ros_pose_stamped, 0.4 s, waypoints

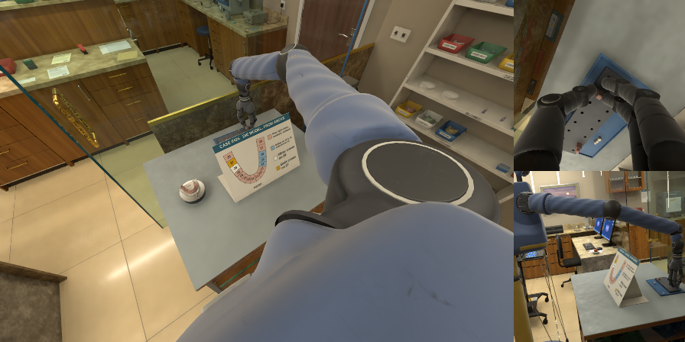R 857 -720 923, -5 1 -100, -96 -29 5, 7, tips 0 -16 177, 15 13 177, -15 15 179. Base. Head -45 52. Camera 112 -63 1732, 43 -43 -79, -71 -71 0
pose: {position: {x: 0.8568, y: -0.7204, z: 0.9235}, orientation: {x: 0.802, y: -0.596, z: -0.025, w: 0.012}}
gripper: {position: 0.0073}
thumb: {thumb_x: 0.0000, thumb_y: -0.0159, thumb_z: 0.1767}
index: {index_x: 0.0152, index_y: 0.0129, index_z: 0.1773}
middle: {middle_x: -0.0152, middle_y: 0.0149, middle_z: 0.1785}
base: {forward: 0.0000, left: 0.0000, turn_left: 0.000}
head: {pan: -0.787, tilt: 0.906}

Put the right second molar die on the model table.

pose: {position: {x: 0.8543, y: -0.7138, z: 0.9611}, orientation: {x: 0.806, y: -0.591, z: -0.024, w: 0.012}}
gripper: {position: 0.0000}
thumb: {thumb_x: 0.0000, thumb_y: -0.0134, thumb_z: 0.1759}
index: {index_x: 0.0152, index_y: 0.0122, index_z: 0.1778}
middle: {middle_x: -0.0152, middle_y: 0.0107, middle_z: 0.1767}
